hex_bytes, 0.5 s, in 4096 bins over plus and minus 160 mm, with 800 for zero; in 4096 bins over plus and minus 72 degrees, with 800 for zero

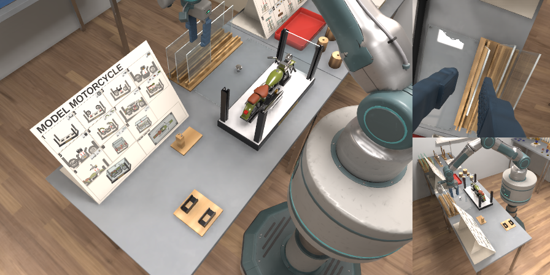R -53 753 902, 1 100 -1, -80 2 60, 34. Base. Camera 1706, -2 83 55, 100 2 0

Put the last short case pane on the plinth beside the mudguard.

7BC81C8A08027FD828B60800800800
